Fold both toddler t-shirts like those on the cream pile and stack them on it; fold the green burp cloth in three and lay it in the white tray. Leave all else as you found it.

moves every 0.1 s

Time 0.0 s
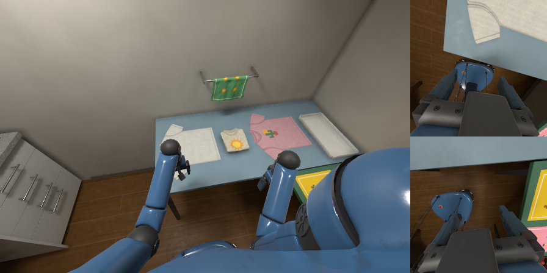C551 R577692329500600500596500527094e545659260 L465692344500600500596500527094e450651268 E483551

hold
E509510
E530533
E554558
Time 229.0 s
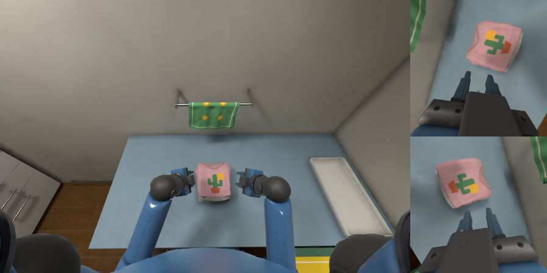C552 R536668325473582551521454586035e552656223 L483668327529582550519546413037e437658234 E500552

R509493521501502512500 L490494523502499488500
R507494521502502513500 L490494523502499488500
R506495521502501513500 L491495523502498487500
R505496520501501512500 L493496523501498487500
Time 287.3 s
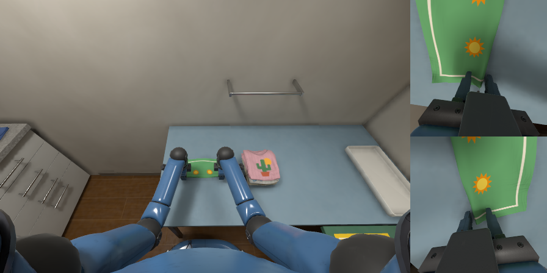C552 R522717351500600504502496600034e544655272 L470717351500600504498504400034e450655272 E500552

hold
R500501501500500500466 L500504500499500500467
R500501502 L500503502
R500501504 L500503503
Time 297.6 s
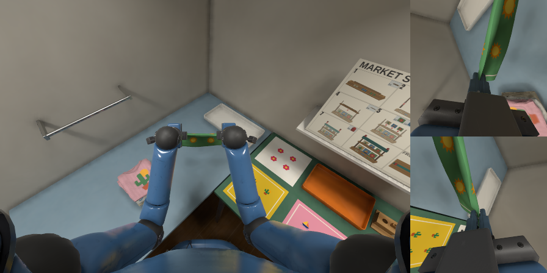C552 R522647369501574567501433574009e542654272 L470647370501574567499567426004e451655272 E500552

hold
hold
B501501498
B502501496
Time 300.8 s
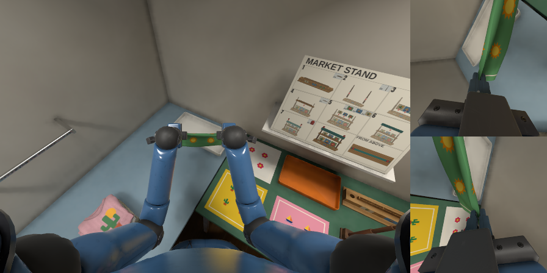C552 R522647369501574567501433574009e542654272 L470647370501574567499567426004e451655272 E500552

B501500498
hold
hold
hold
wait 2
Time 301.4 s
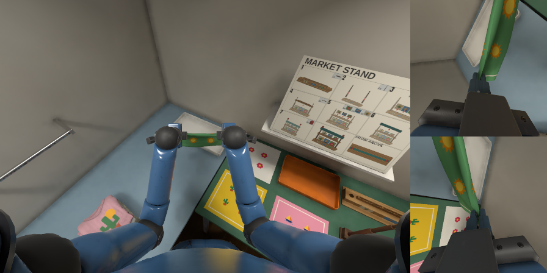C552 R522647369501574567501433574009e542654272 L470647370501574567499567426004e451655272 E500552

hold
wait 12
R500500503500501500500 L500500504500501500500
R500500507501502500500 L501500510501502500500
R500500512502503500500 L502500518502504500500
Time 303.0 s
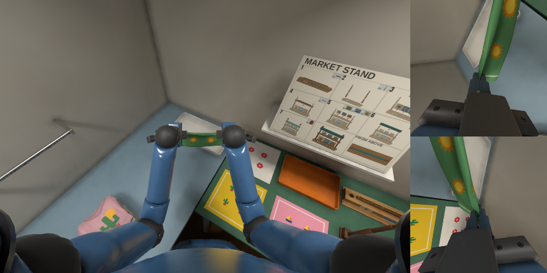C552 R523647371502574567502433574009e542654273 L470647372502574567498567426004e451655274 E500552

R500501516502505500500 L503500525502505500500
R500501521502507500500 L503501532502506500500
R500501524503507501500 L504501537503507501500
R501500525503507501500 L504501539504508501500
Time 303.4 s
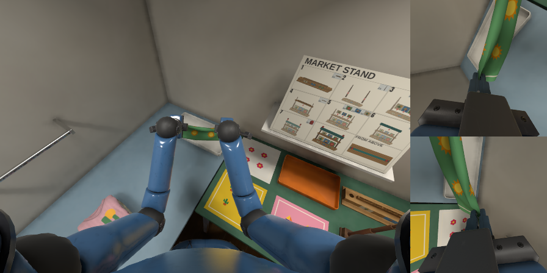C552 R523647380508572569509430571009e540652278 L472647385508572569491570429004e452652282 E500552

R501500525503508500500 L504501539504508500500
R501500525504508500500 L504500539503508500500
R500501524504508500500 L504500538503508500500
R500501524503508500500 L505500538503508500500
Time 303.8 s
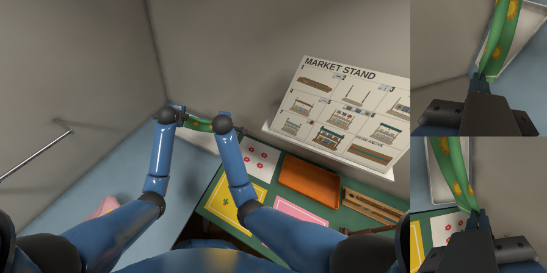C552 R523648391517568571518427566009e537649285 L474648403517569571482573434004e452646292 E500552

R500500525503507500500 L504501538504508500500
R501500525503507501500 L504501539504508500500
R501501524503508501500 L504500538503508501500
R501501524503508500500 L504500538503508501500
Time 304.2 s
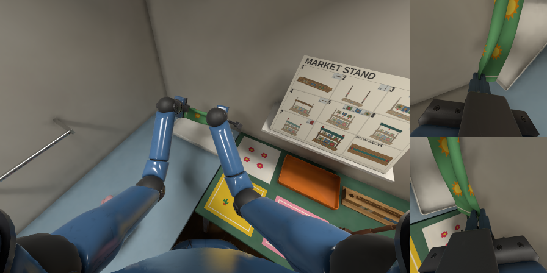C552 R524648402525565572526424560009e534644292 L476648420525565571474576440004e451639304 E500552

R500501524503507500500 L505500538504508500500
R500501524503507500500 L505500538504508500500
R500500524503508500500 L504501538503508500500
R500500521503507501500 L503500533503507500500
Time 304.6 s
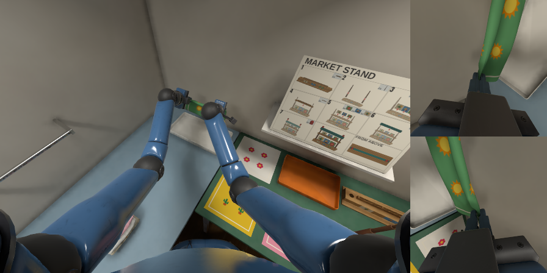C552 R524649413534562571532422553009e531637300 L478649437534562571467578447004e451626317 E500552

R500500517503505501500 L503500527503505501500
R501500511502504500500 L503500519502504501500
R501499507 L502499512501503500500
hold
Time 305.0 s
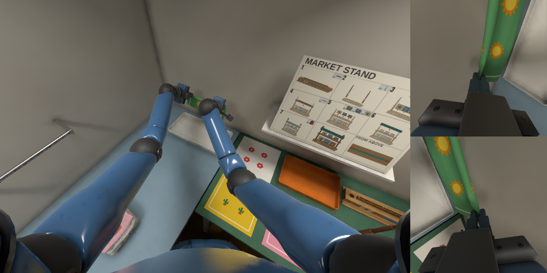C552 R524649419538560570536420549009e529633305 L480649446538560570464580451004e450614325 E500552

hold
hold
L500499500
hold
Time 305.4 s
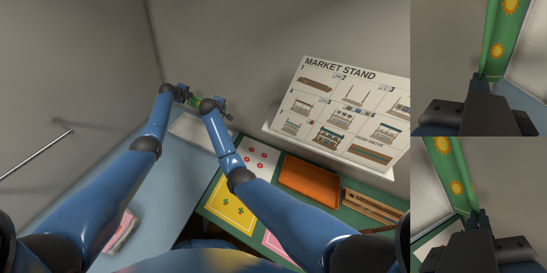C552 R524649419538560570536420549009e529633305 L480649447538560570464580451004e450613326 E500552

hold
R500501500 L500502500
R500506500e500506500 L500506499e500508500
R500513500e500514500 L500512499e500516499
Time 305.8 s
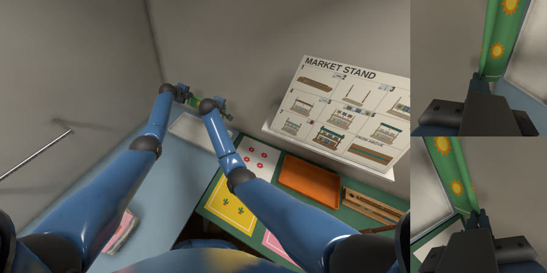C552 R524649419538560570536420549009e529633305 L480649447538560570464580451004e450613326 E500552

R500519500e500520500 L500520500e500520500
R500523500e500521500 L500523501e500521500
R500526500500501500500e500522499 L500526500e500521500
R500524499e500521499 L500524499e500521500
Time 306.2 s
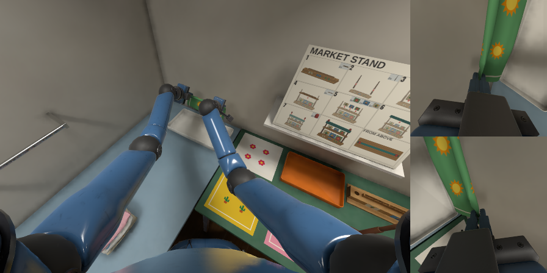C552 R525651419538560570536420549009e529633305 L480651447538560570464580451004e450613326 E500552

R500520499e500520500 L500520499e500521500
R500518499e500520500 L500518500e500520500
R500519500e500521500 L500519500e500521500
R500520500e500521500 L500520500e500522500
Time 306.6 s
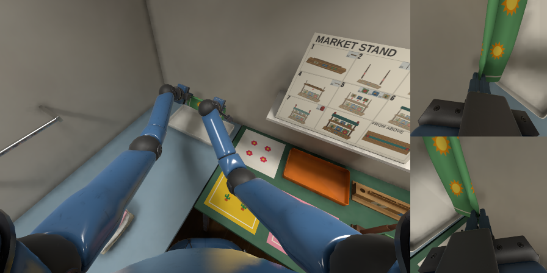C552 R524651419538560570536420548009e529633305 L480651447538560570464580451004e450613326 E500552

R500521500e500522500 L500521500e500522499
R500522500e500522499 L500522500e500522500
R500522500e500522499 L500522499e500522500
R500519499e500521500 L500519499e500521499
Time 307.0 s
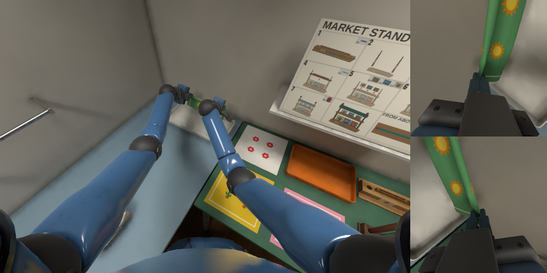C552 R524651419538560570536420548009e529633305 L480651447538560570464580451004e450613326 E500552

R500516499e500520500 L500516500e500521500
R500512500e500518501 L500512500e500519500
R500505500 L500505500
hold
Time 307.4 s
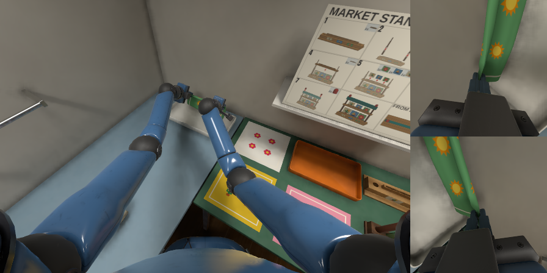C552 R525649419538560570536420549009e529632305 L480649447538560570464579451004e450613326 E500552

hold
hold
hold
hold
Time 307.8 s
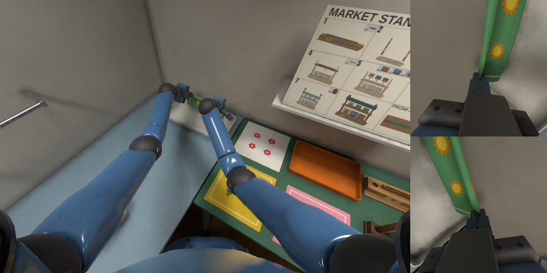C552 R524649419538560570536420548009e529633305 L480649447538560570464580451004e450613326 E500552

hold
hold
hold
hold
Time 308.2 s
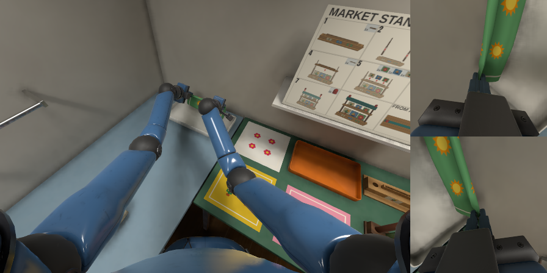C552 R524649419538560570536420548009e529633305 L480649447538560570464580451004e450613326 E500552

hold
hold
R500502501 L501502500
R501505501 L501505501
